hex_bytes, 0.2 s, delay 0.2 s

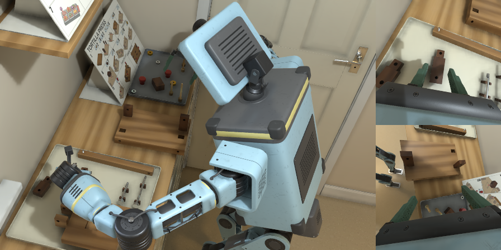R 84 1191 1472, -40 84 -36, -91 -39 11, 110. L -250 1316 1020, 4 79 61, 100 0 -7, 49. Base. Camera 1380, 7 71 70, 99 -10 0

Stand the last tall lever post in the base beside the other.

80080080080080080000078480789681D8017DB8D6800800800
